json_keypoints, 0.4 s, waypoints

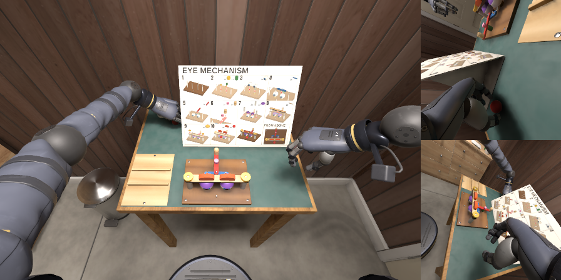R 386 -247 1034, 0 0 -100, 51 86 0, 23, tips 15 28 124, 24 66 125, 6 66 125, -10 40 66, -22 39 60. L 693 152 884, 43 -16 -89, 35 94 0, 22, tips 15 -21 124, 15 -73 126, 6 -43 75, -10 -41 66, -22 -39 60. Base. Head 0 52. Camera 125 0 1473, 61 0 -79, 0 -100 0
{"right": {"points": [385.9, -246.3, 1153.8, 375.1, -265.6, 1033.8, 397.1, -228.1, 1033.7], "thumb": [15.3, 27.7, 124.1], "index": [23.7, 66.2, 125.2], "middle": [6.2, 66.1, 125.1], "ring": [-9.6, 39.9, 65.9], "little": [-21.5, 39.1, 59.6]}, "left": {"points": [641.1, 171.8, 990.0, 700.5, 171.8, 883.6, 685.8, 132.4, 883.7], "thumb": [15.1, -21.0, 124.4], "index": [15.5, -72.8, 125.7], "middle": [5.9, -43.4, 74.5], "ring": [-9.7, -40.5, 66.1], "little": [-21.6, -39.0, 59.6]}, "base": [0.0, 0.0, 0.000], "head": [0.001, 0.909]}

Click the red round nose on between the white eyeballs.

{"right": {"points": [385.9, -246.3, 1153.8, 375.0, -265.6, 1033.8, 397.2, -227.9, 1033.7], "thumb": [15.3, 27.8, 124.1], "index": [23.7, 65.7, 125.2], "ring": [-9.6, 39.9, 66.0], "little": [-21.4, 39.1, 59.7]}, "left": {"points": [642.1, 172.7, 981.7, 701.8, 173.1, 875.5, 686.9, 133.0, 875.5], "thumb": [15.2, -20.3, 124.7], "index": [15.6, -72.4, 125.3], "middle": [5.5, -43.5, 74.1], "ring": [-9.7, -40.5, 66.6], "little": [-21.4, -39.1, 59.7]}, "head": [0.000, 0.907]}
